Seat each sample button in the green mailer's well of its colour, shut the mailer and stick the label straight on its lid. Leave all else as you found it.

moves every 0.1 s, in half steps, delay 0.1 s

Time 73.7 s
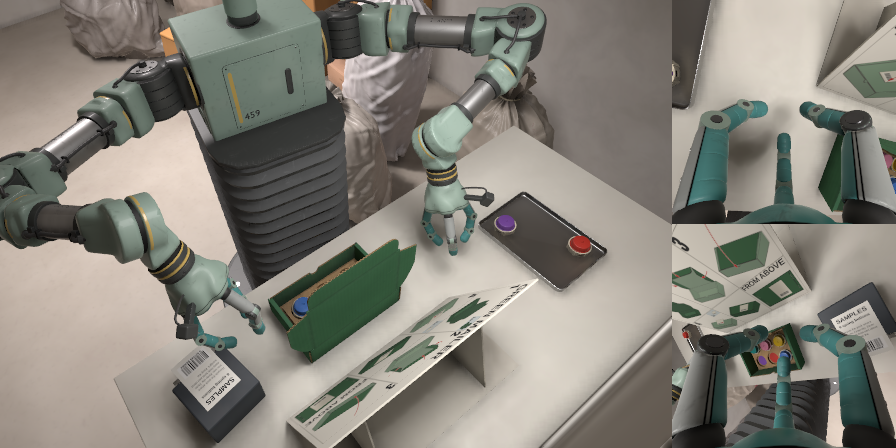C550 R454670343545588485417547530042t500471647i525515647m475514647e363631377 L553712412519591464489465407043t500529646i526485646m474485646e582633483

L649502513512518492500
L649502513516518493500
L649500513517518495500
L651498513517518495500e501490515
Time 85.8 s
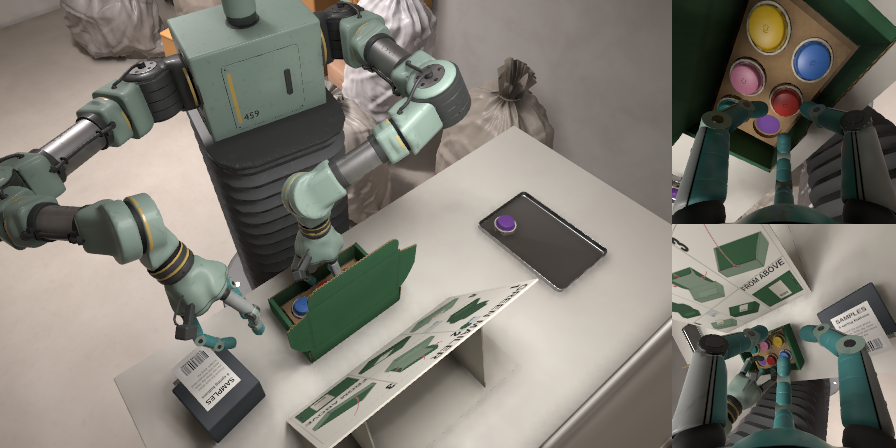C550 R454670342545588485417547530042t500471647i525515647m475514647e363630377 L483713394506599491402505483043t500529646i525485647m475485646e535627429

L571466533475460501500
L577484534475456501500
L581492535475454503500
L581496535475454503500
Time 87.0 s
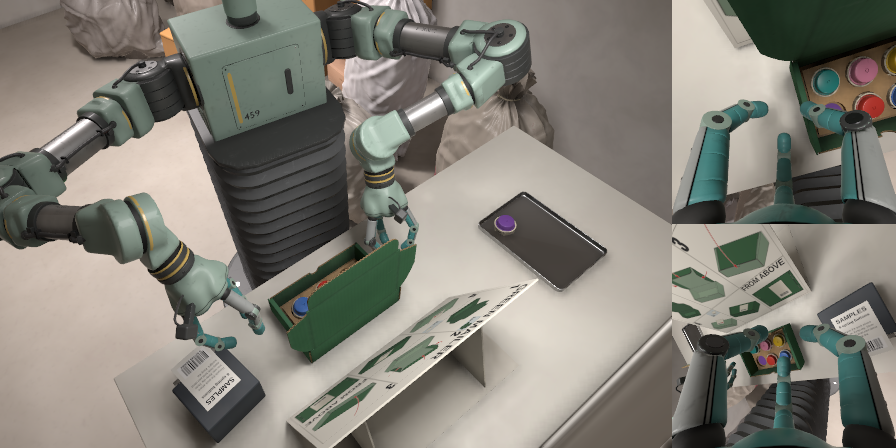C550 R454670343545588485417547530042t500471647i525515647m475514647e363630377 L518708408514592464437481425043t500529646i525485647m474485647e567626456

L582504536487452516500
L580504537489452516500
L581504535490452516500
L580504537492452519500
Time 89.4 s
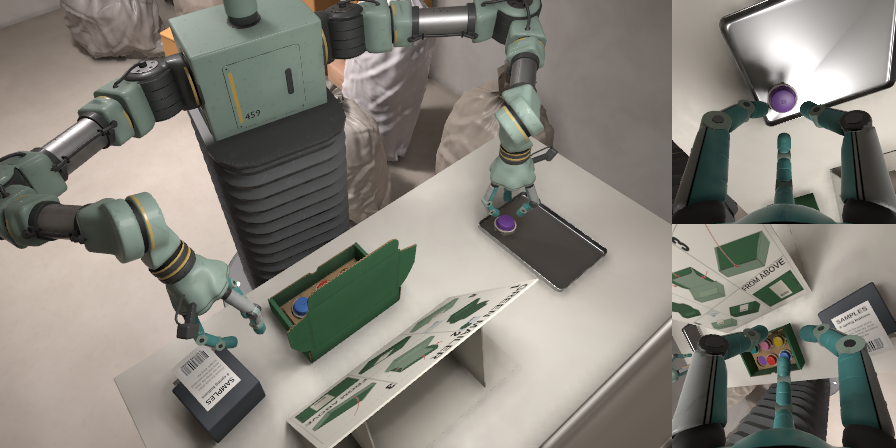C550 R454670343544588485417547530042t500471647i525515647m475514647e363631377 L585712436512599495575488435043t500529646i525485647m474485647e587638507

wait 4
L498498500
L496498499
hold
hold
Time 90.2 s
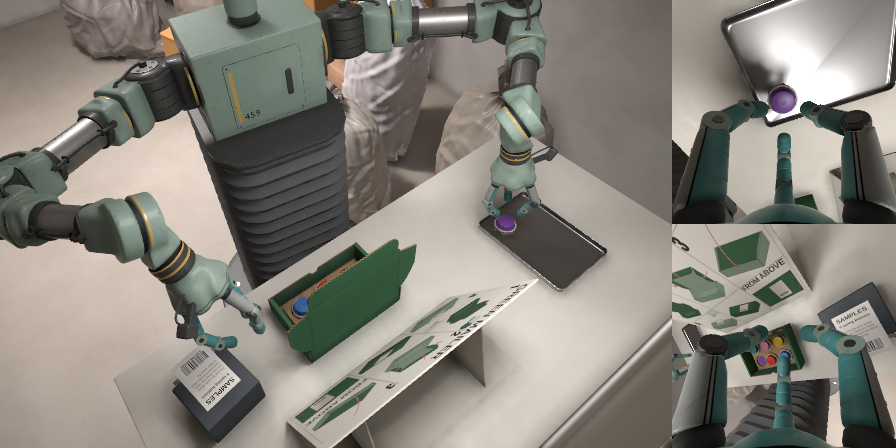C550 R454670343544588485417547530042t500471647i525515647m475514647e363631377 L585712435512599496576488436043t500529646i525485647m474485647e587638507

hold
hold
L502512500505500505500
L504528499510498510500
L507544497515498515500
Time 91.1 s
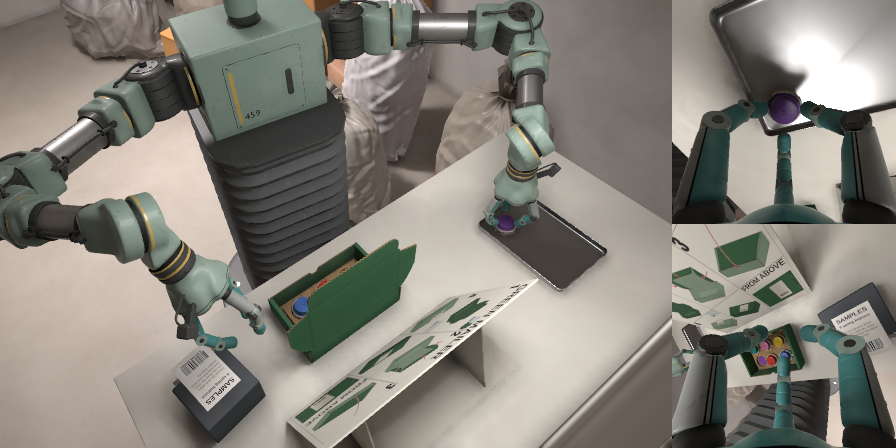C550 R454670343544588485417547530042t500471647i525515647m475514647e363630377 L586721435504600504577500436043t500529646i525485647m474485647e586640500

hold
L500504502500500500500
hold
hold
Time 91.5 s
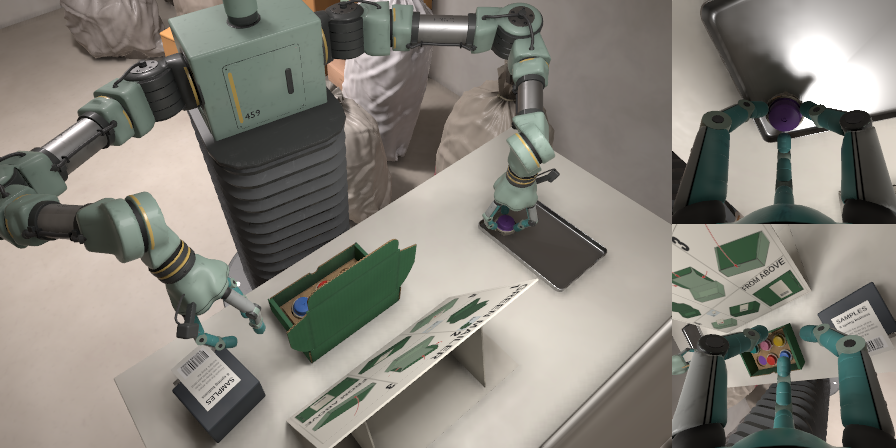C550 R454670343544588485417547530042t500471647i525515647m475514647e363630377 L586724435503600505577501436043t500529646i525485647m474485647e586642499

hold
Lt500496500i496502500m504502500
L498496502i495503500m505503500
Lt500495500m505503500
Lt500498500i498501500m505503500
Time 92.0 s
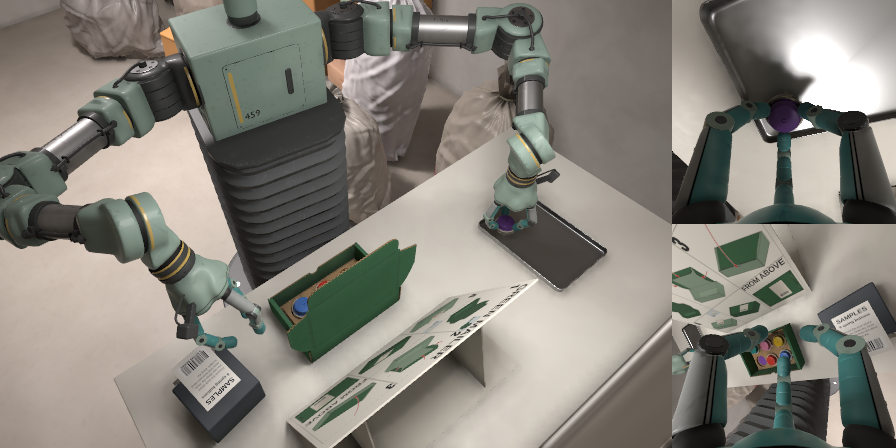C550 R454670343544588485417547530042t500471647i525515647m475514647e363630377 L586724435503600505577501436037t500527647i522487647m477487647e586642499

Lt500501500i500500499m505503500
Lt500497499i496503498m504502498
Lt500492497i489506495m509505495
Lt500488496i486508495m511507494
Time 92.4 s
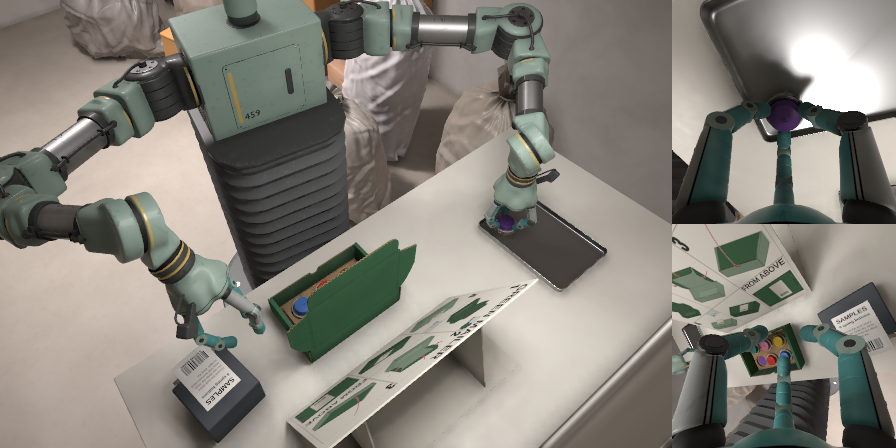C550 R454670343544588485417547530042t500471647i525515647m475514647e363630377 L586724435503600505577501436035t500527647i522487647m480488647e586642499

Li487507495m512507494
hold
L498492502t500490497
L498470502
L496444499
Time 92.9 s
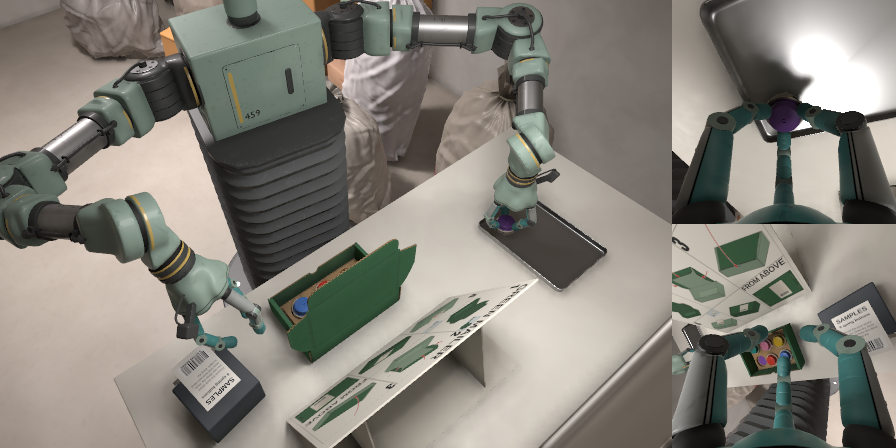C550 R454670343544588485417547530042t500471647i525515647m475514647e363630377 L586724435503600505577501436033t500525646i521487646m479488647e586642499

L477418493492500498500
L450406485485500495500
L412422473473500490500
L383450463464500486500
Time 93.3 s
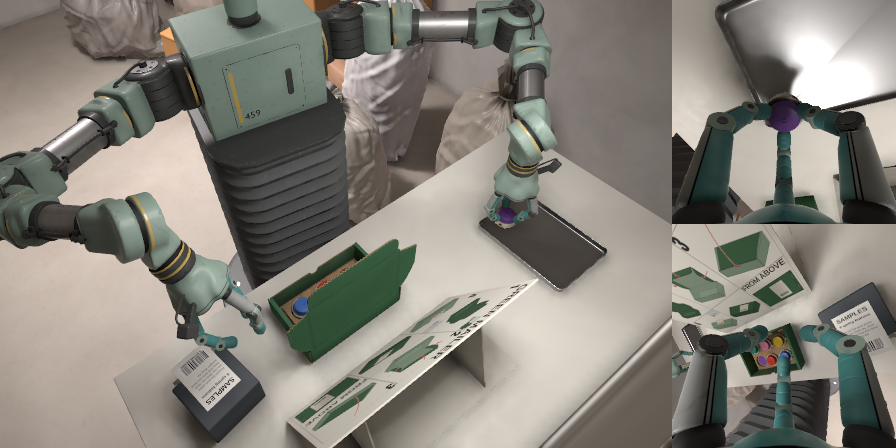C550 R454670343544588485417547530042t500471647i525515647m475514647e363630377 L583714434503600502577499436033t500525647i521487646m479488647e586638501

L362474455457502483500
L353486451453502482500t500490496i488508495m513508494e496508460
L349488448454502484500i489508495
L347488448460500488500
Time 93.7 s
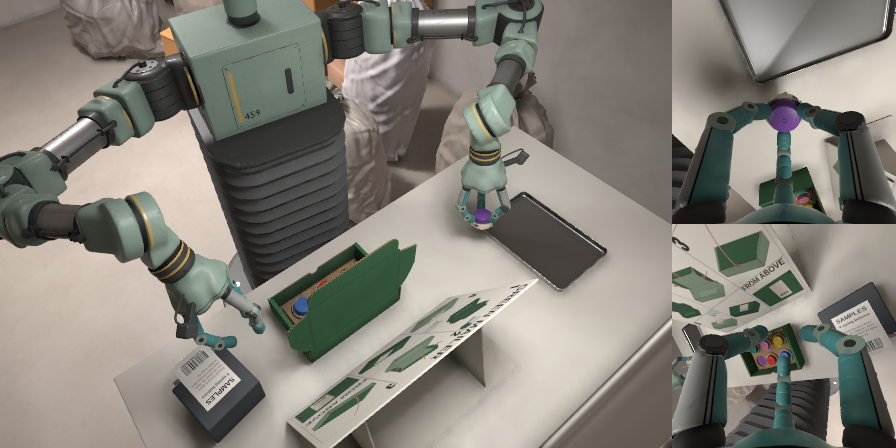C550 R454670343544588485417547530042t500471647i525515647m475514647e363630377 L565708427512598482575479437033t500525647i521487646m479488647e586637501

L347488448471500494500
L347488448486500497500
L350490446504500503500e442490335
L350492444519500508500i488508495m513509493e424486327
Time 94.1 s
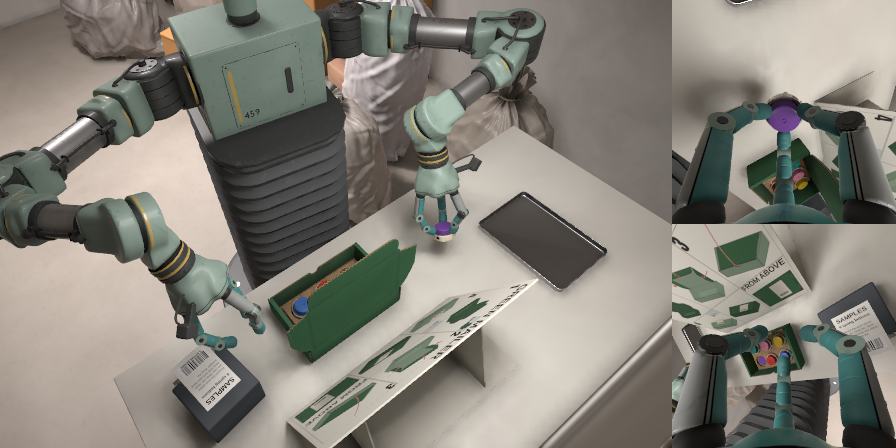C550 R454670343544588485417547530042t500471647i525515647m475514647e363630377 L542706418518592466574464442033t500525647i521487646m479488647e583638484

L352494445532500513500t500488495i486509494m515510492
L352494445539500516500t500487495i485510493m517511491
L352496447545500518500i484511492
L355500449545500518500t500487494
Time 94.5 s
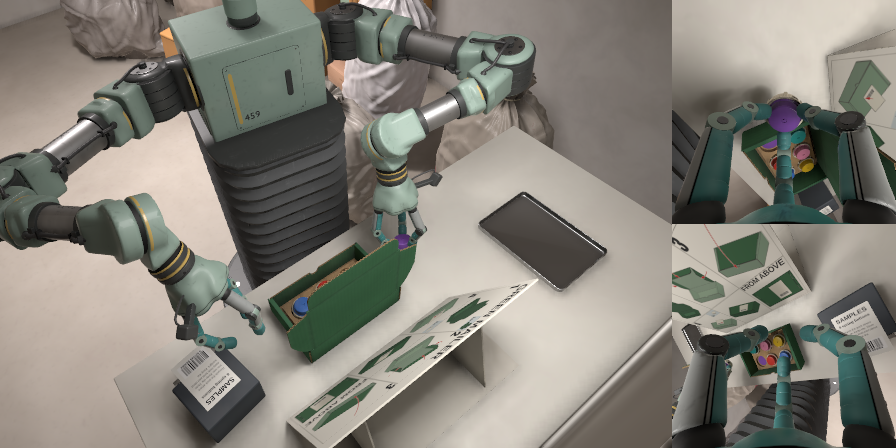C550 R454670342545588485417547530042t500471647i525515647m475514647e363631377 L520706409513597478575476439033t500525646i521487646m479488647e571636458

L372500455539500516500
L399500465532500515500t500491497i489507496m512509494
L433498478520500510500t500491497
L463498490
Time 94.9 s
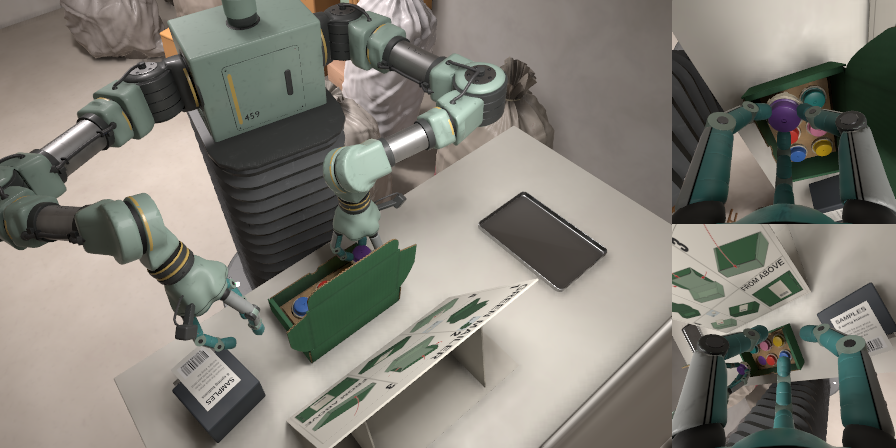C550 R454670342545588485417547530042t500471647i525515647m475514647e363631377 L499706402505600500576496436033t500525646i521487646m479488647e555638440

L484498497505500503500
hold
hold
hold
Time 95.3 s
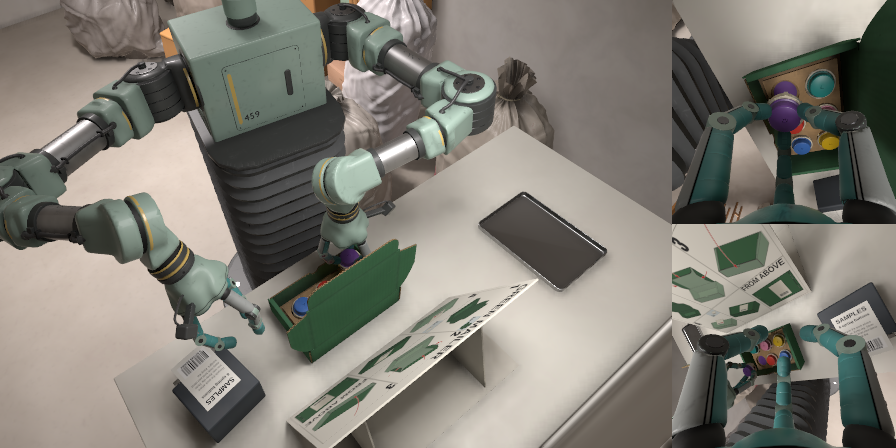C550 R454670343545588485417547530042t500471647i525515647m475514647e363631377 L494706401502600506576502436033t500525647i521487647m479489647e551639437

hold
hold
hold
L503498505
hold
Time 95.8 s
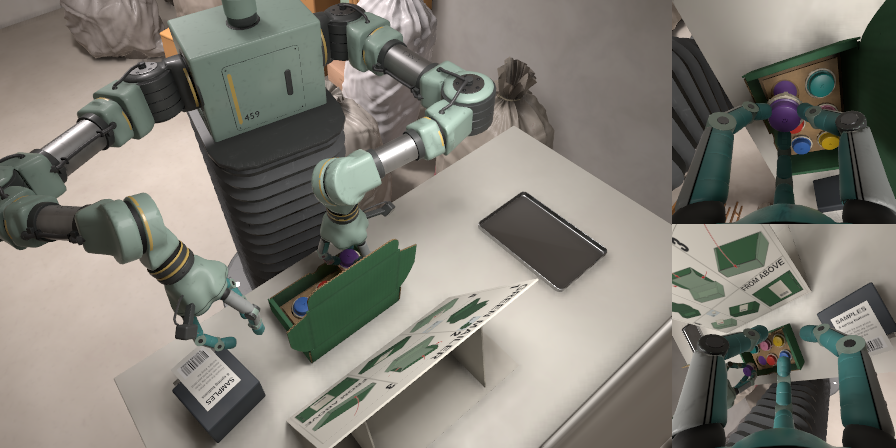C550 R454670342545588485417547530042t500471647i525515647m475514647e363631377 L494706401502600506576502436033t500525647i521487647m479489647e551639437

L503498505
hold
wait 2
L501520504
L501544506498500498500t500490496i490508495m513508493
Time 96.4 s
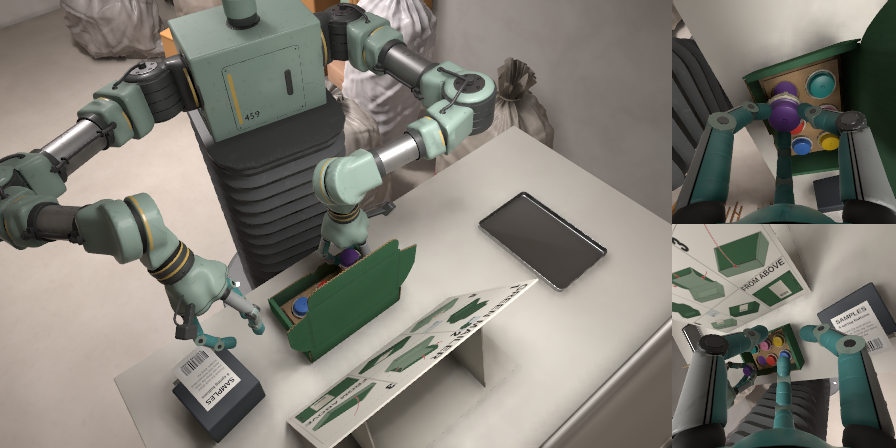C550 R454670342545588485417547530042t500471647i525515647m475514647e363631377 L494706401502600506576502436033t500525647i521487647m479489647e551639437

L501564506
L499570506
L499560506
L499548504
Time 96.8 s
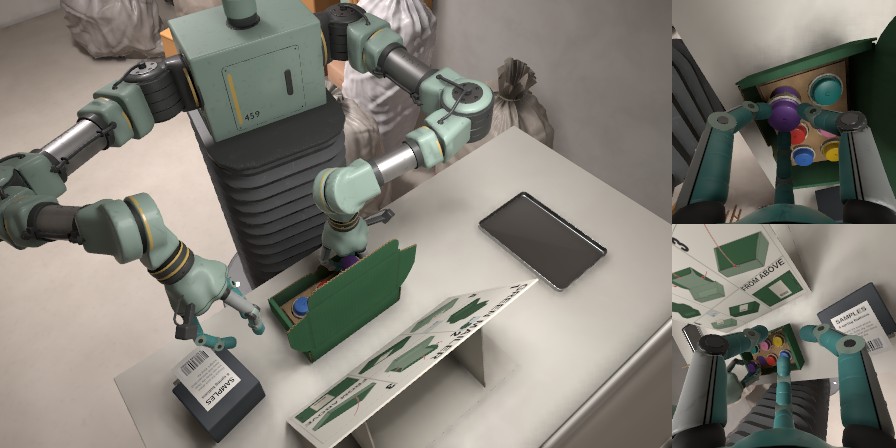C550 R454670342545588485417547530042t500471647i525515647m475514647e363631377 L494714401503600505576501436033t500526646i521488647m479488647e551644436

L501536504
L501530504
L501520504
hold
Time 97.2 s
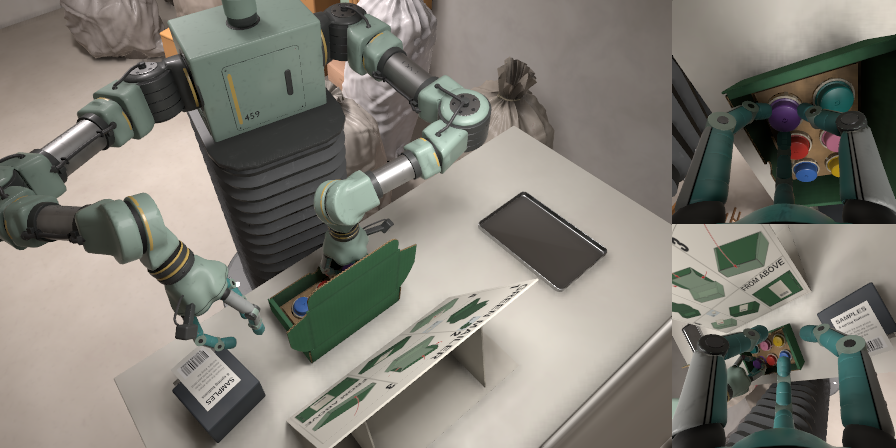C550 R454670343545588485417547530042t500471647i525515647m475514647e363631377 L494721402503600505576501436033t500526646i521488646m479488647e550649436

Lt500489496i489508496m513508494
Lt500487495i487509495m514508493
Lt500486494i486510494m516509491
Lt500486495m516509492
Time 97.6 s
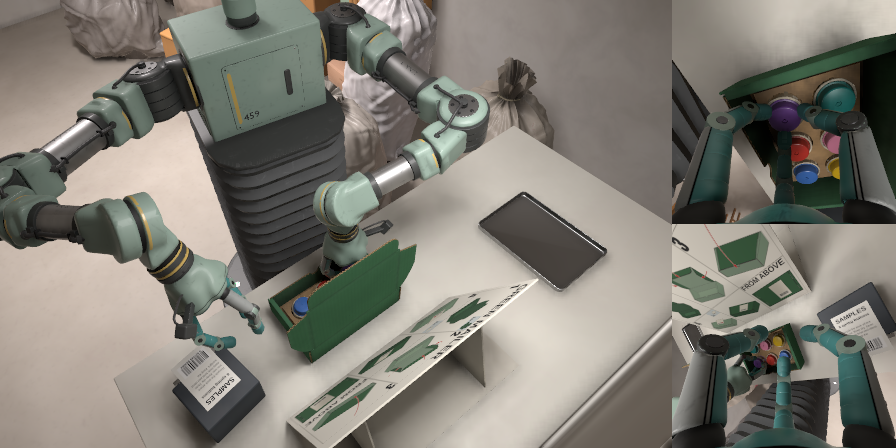C550 R454670343545588485417547530042t500471647i525515647m475514647e363631377 L494722401504600505576501436032t500525646i521488646m480490646e550649436

L501504504i486511494
L501490504
L501472504
L500446502
L500424500t500488495i487509495m512508494
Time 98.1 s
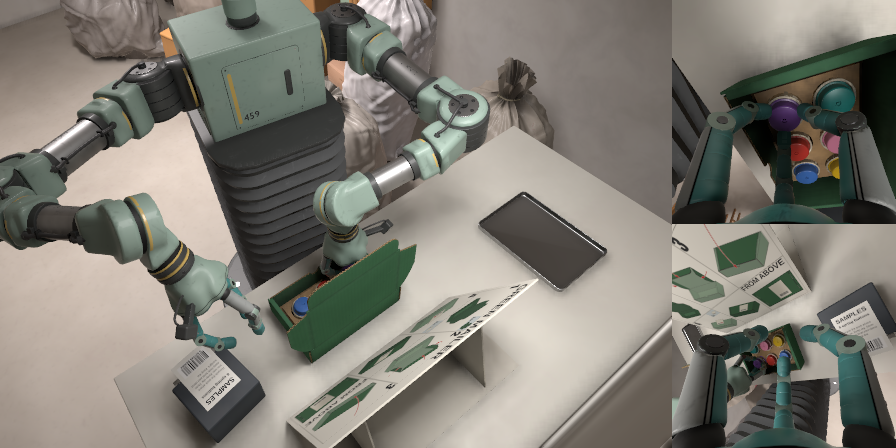C550 R454670342545588485417547530042t500471647i525515647m475514647e363631377 L494721402504600506576501436031t500525646i521488646m481489646e550649436

L498420500t500490496i490508496m509507495
L498428500
L498450502i489508495
L500468500
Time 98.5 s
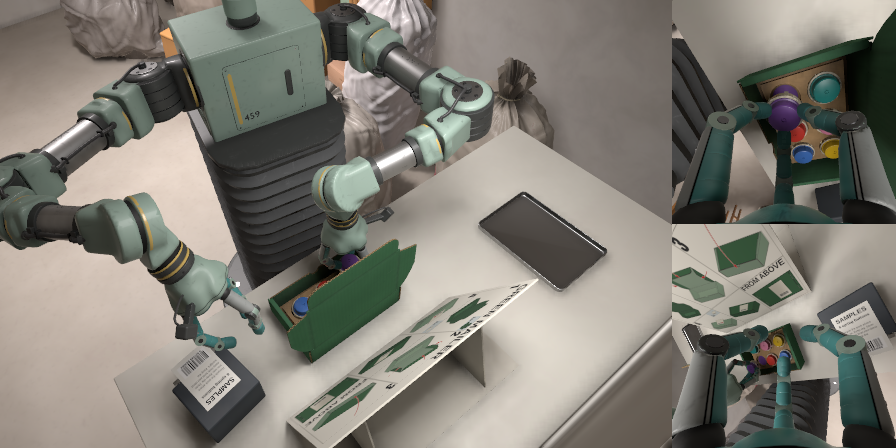C550 R454670343545588485417547530042t500471647i525515647m475514647e363631377 L494710401503600505576501436032t500525646i522488647m481489646e550641436

L500484502
hold
hold
hold
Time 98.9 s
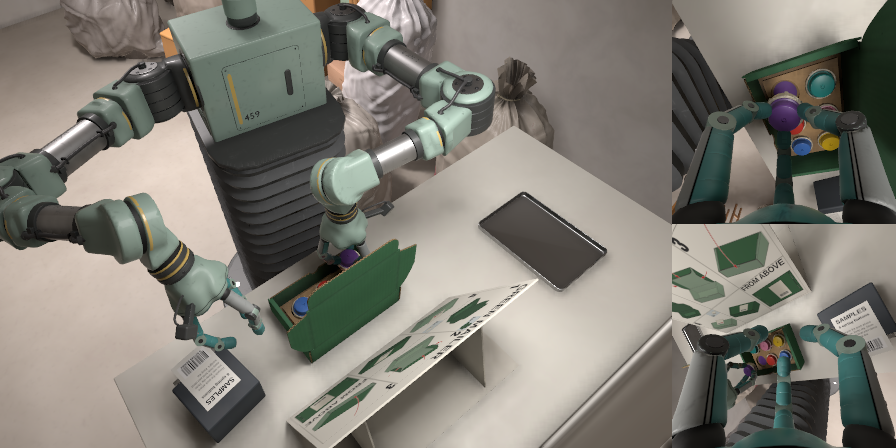C550 R454670342545588485417547530042t500471647i525515647m475514647e363631377 L494707401503600505576501436032t500525646i522488647m481489646e550639436

hold
L501520504
L501544504
L501564504
L499568504
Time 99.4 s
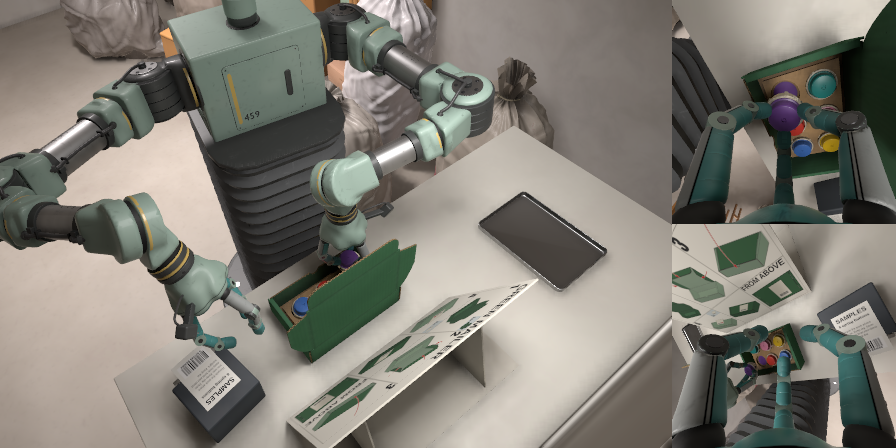C550 R454670343545588485417547530042t500471647i525515647m475514647e363631377 L494709401503600505576501436032t500525646i522488647m481489646e550640436

L499558504
L499546504
L501534504
L501528504t500489496i489509495m508507496
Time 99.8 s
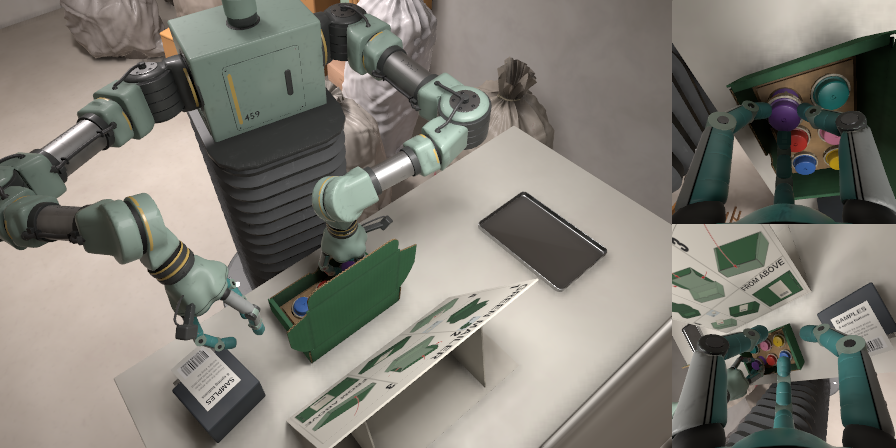C550 R454670342545588485417547530042t500471647i525515647m475514647e363631377 L494719401503600505576501436032t500525646i522488647m481489646e550647436

L501520504500502502500
hold
hold
L502500502500500500500
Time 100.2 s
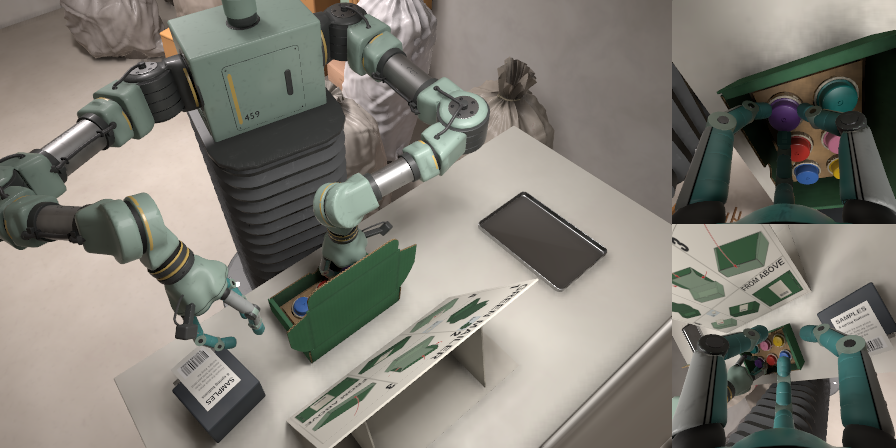C550 R454670343545588485417547530042t500471647i525515647m475514647e363631377 L494723401503600505576501435032t500525646i522488647m481490646e550650436

L500498502
hold
R503498505t500497500i503501500m497502500 Lt500492497i492507496m506505497
R518500510495500505500 Lt500497499i497502499m502502499
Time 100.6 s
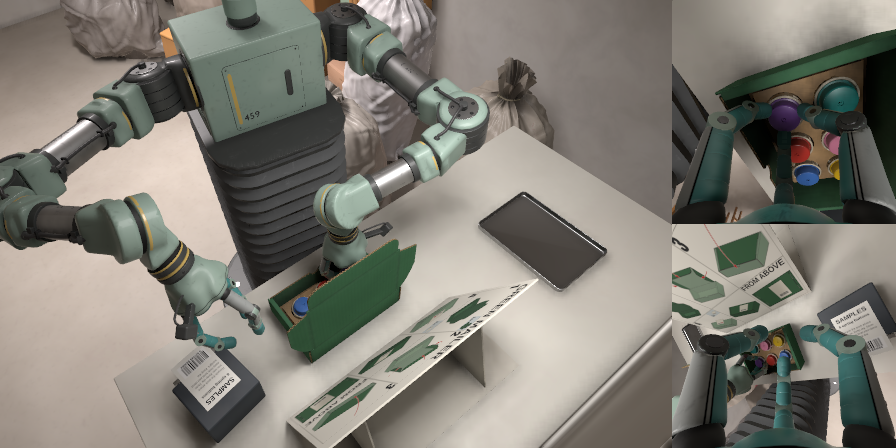C550 R454670343545588485417547530042t500471647i525515647m475514647e363631377 L494723401503600505576501435032t500525646i522488647m481490646e550650436

R539506518492502509500 L502494502t500501500i501500500m499500500
R562514527 L502474502t500502500i502499500m498499500
R575520530497500504500 L502450500t500503500i503498500m497498500
R574522528502498498500 L502416498496502499500t500503500
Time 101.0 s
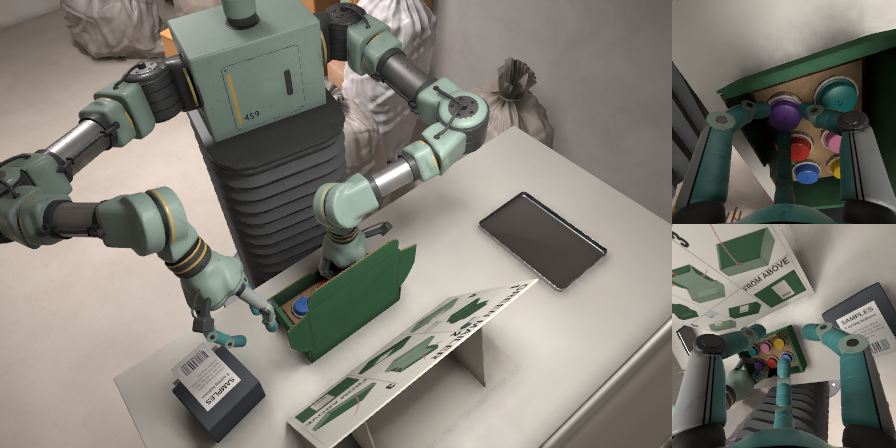C550 R460671345542589482416545530048t500468647i528516647m472516647e367630376 L494721401503600505576501435036t500528647i523487647m479489646e550649436

R563518523506496493500 L504396499492506500500t500502500i503498500m496498500
R540510514506498493500 L514396501482514498500t500500499m497498500
L525412507472520496500t500499500i501499500
R509498506 L537426510466526495500
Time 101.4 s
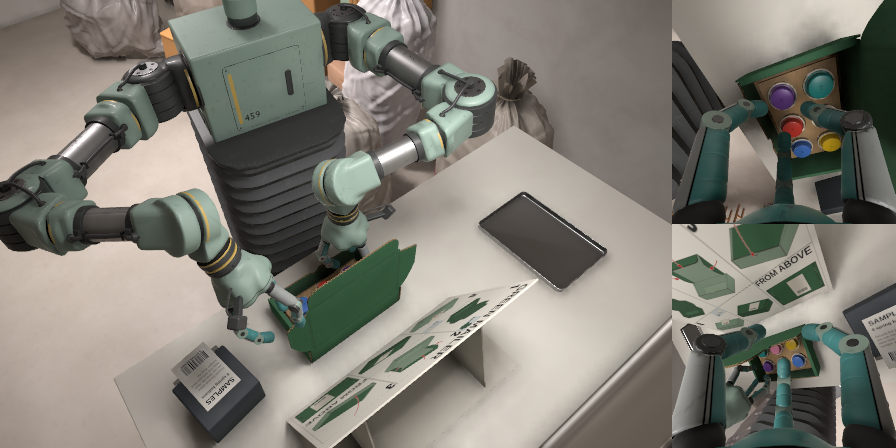C550 R469674347544589485416546530049t500468647i528516647m472516647e375632373 L495707400503600500573498432042t500530646i526485647m476487646e551640437

L542436513464528495500
L548438514464530495500m499499500
R502498502 L552438515465532493500
L554436515467534491500
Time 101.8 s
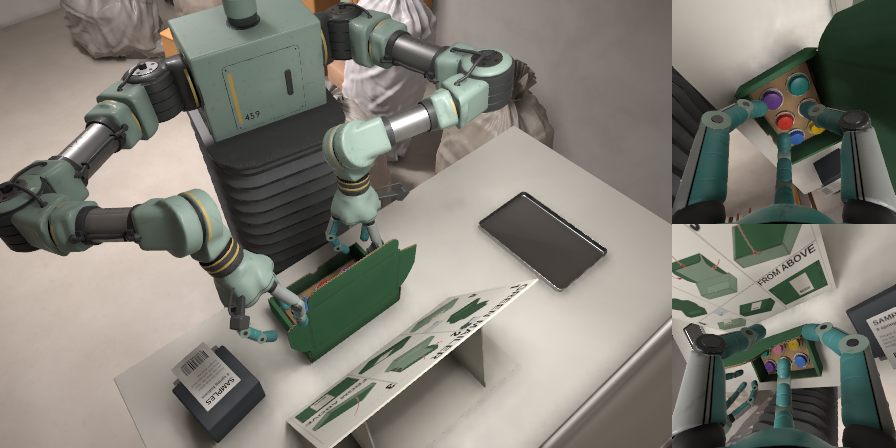C550 R469674348544588486417547530049t500468647i528516647m472516647e375632373 L501697401505598481562482424043t500529647i526485647m475486646e559632444

L558436514468536487500
L561436513472536486500
L563436509475538485500
L567436500479540485500
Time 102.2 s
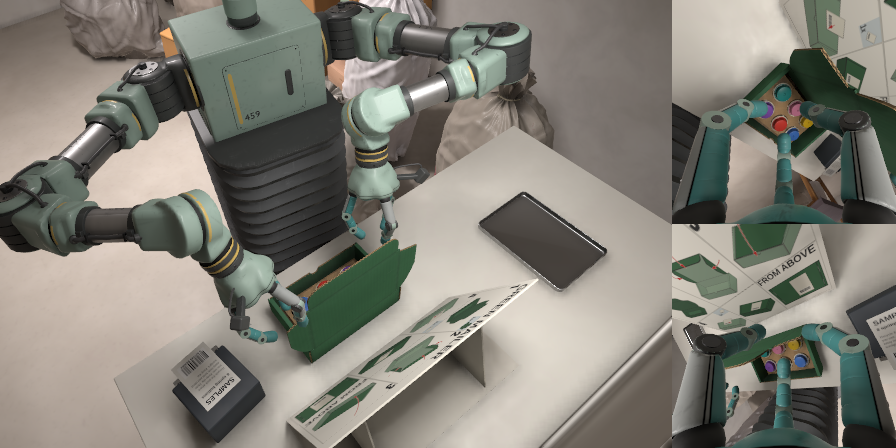C550 R469675348544588486417547530049t500468647i528516647m472516647e375632373 L510688402505593464546465418043t500529647i526485647m474485646e567626456

L570438490481542484500
L571444474487542483500
L567450461491540484500
L557460453497536485500
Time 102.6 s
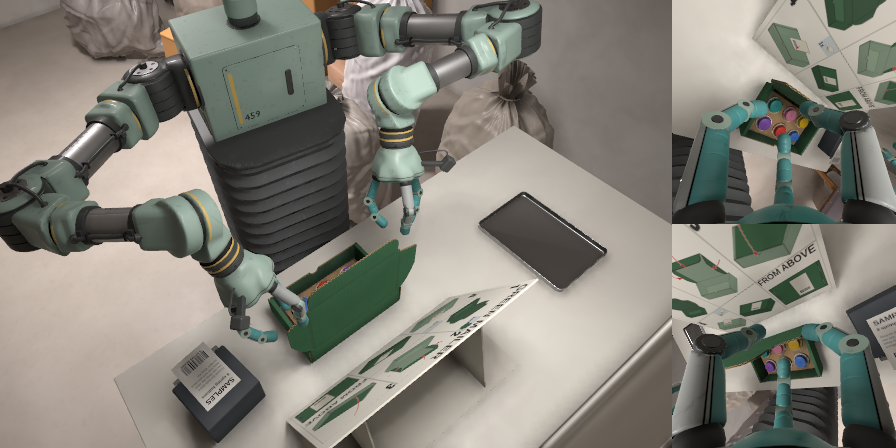C550 R470674348544588486417547530049t500468647i528516647m472516647e375632373 L521679400504589454524454414043t500529647i526485647m474485646e574622468

L544470454499528487500
L527480467500518492500
L514488482
L505494495500504498500
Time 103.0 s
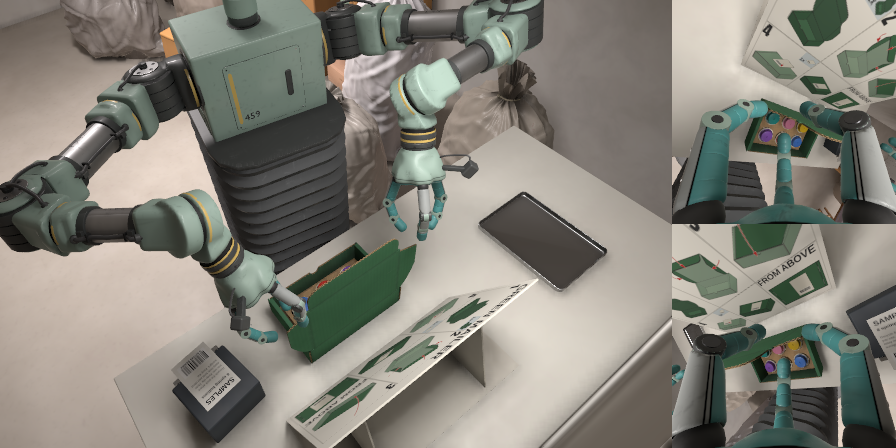C550 R470675348544588486417547530049t500468647i528516647m472516647e375632373 L528674393502588453508453412043t500529647i526485647m474485646e575620471

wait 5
L498498502
R498498502
hold
L498498502
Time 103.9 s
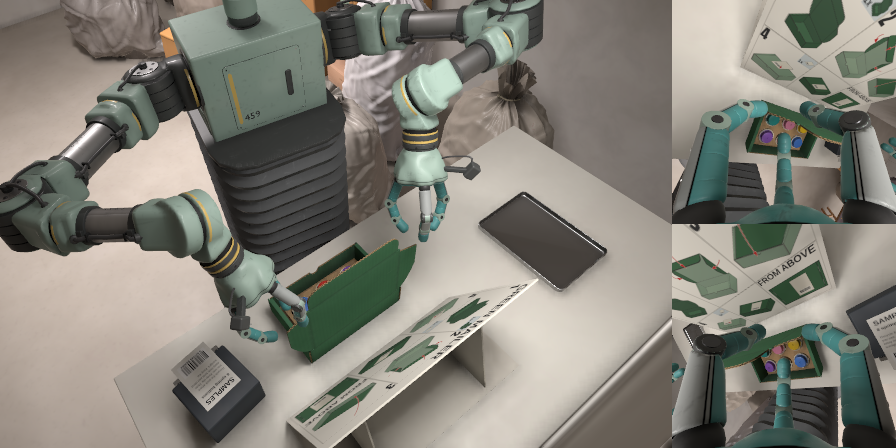C550 R470674348544588486417547530049t500468647i528516647m472516647e375632373 L528674393502588453507453412043t500529647i526485647m474485646e575620471

hold
hold
hold
R511518508500498500500 L491518494t500503500i502499500m498499501
R523538515 L483540484e490518469
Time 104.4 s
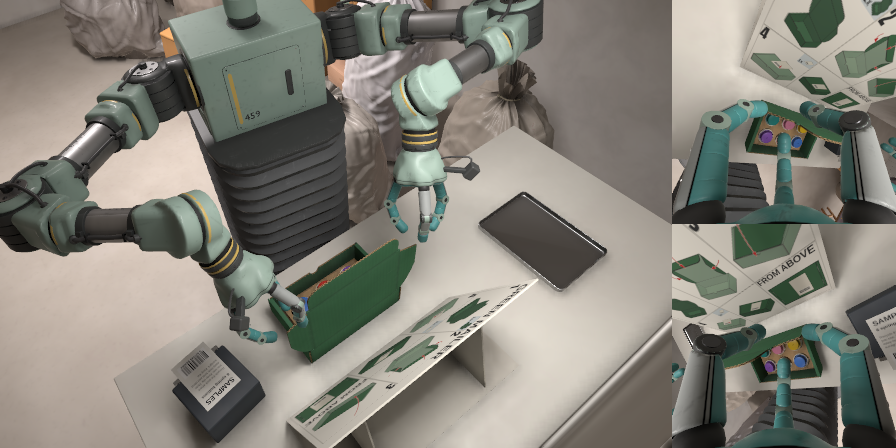C550 R469675348544588486417547530049t500468647i528516647m472516647e375632373 L528674392502588453507453412043t500529647i526485647m474485646e575620471

R536562522 L473564474
R544574523500498498500 L468576469m499499500
R542572523 L469574471
R534562521 L474564476
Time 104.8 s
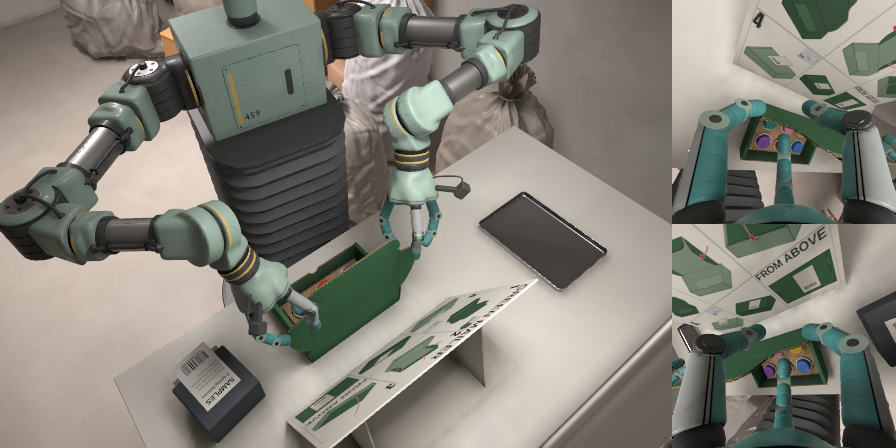C550 R475684350545588486416547529049t500468647i528516647m472516647e379636372 L524684388502588453507453412048t500532647i528484647m472484647e573624466

R521538517 L482540486
R510520512
R503506507
hold
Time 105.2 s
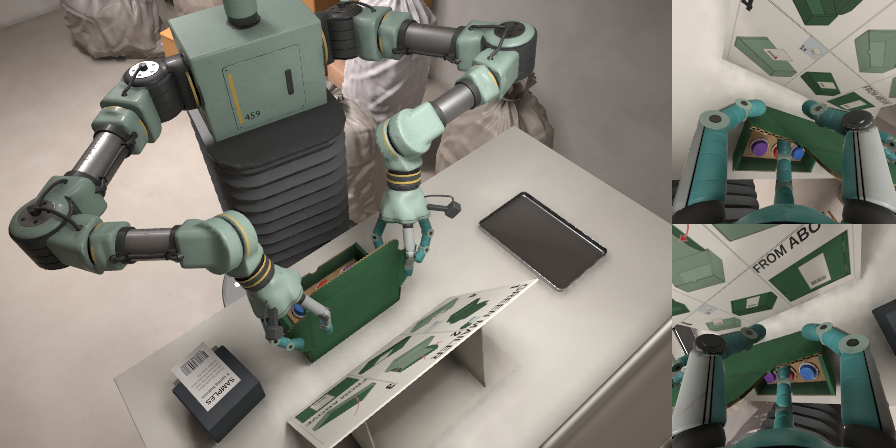C550 R478691352545588487417547529049t500468647i528516647m472516647e382641371 L521690386502588453507453412048t500532647i528484647m472484647e571629461

hold
hold
Rt500505500i495498500m504498500 Lt500495500i495503500m504503500
Ri495497500m505497500 Lm505503500
Rt500505500i495497500 Lt500495500i494503500
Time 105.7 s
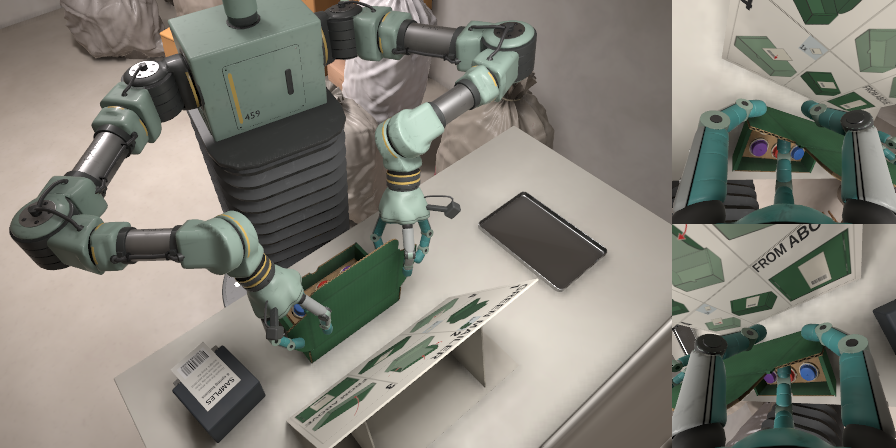C550 R478691352545588487417547529045t500470647i526515647m473515647e382641371 L521691386502588453507453412044t500530647i526485647m474485647e571629460

Rt500505500i496498500m505497500 Lt500499499i498501499m502501499
Rt500509497i489494495m511494496 Lt500490497i487507495m512507495
Rt500502500i498499500m502499500 Lt500497500i498501500m503501500
Lt500490497i487508494m513507495
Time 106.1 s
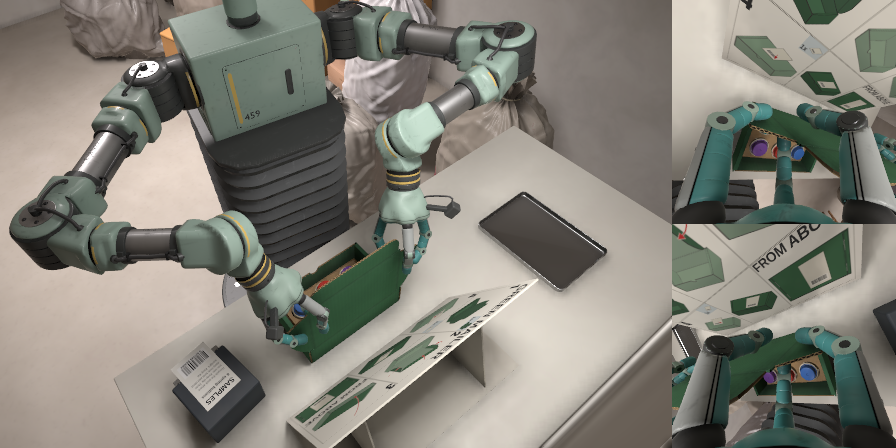C550 R478691352545588487417547529028t500478645i518511645m481511646e382641371 L521691386502588453507453412028t500523645i518489645m481489645e571629460

Ri503502502 Lt500484492i478513486m522513487
Lt500503501i504497501m497498501
Ri501501500 L500498502i511492506m490495505
L500498502500498502500i515487508m486492507
